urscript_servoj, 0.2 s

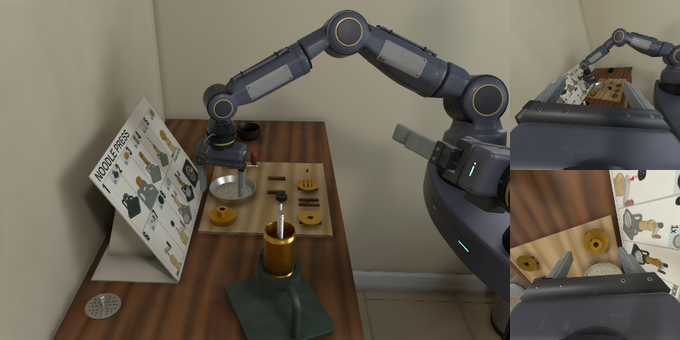R joints 4 63 2 53 -24 65 -60, 647 -235 105, 1 0 -100, 92 -38 1, 86. L joints 62 7 28 102 59 97 43, 391 255 458, 27 -96 -7, -92 -24 -31, 110. Torso joints 589. Base. Camera 689 776 731, -11 -86 -50, -99 12 0
servoj([0.0687, 1.0920, 0.0416, 0.9247, -0.4256, 1.1261, -1.0457]) # right
rq_move(56) # right
servoj([1.0785, 0.1202, 0.4823, 1.7846, 1.0376, 1.6858, 0.7442]) # left
rq_move(0) # left
set_torso([0.589])
set_base([0.000, 0.000, 0.0000])

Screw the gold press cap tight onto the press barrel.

servoj([0.0840, 1.1347, 0.0419, 0.8942, -0.4343, 1.1235, -1.0842]) # right
servoj([1.0790, 0.1201, 0.4821, 1.7851, 1.0376, 1.6872, 0.7434]) # left
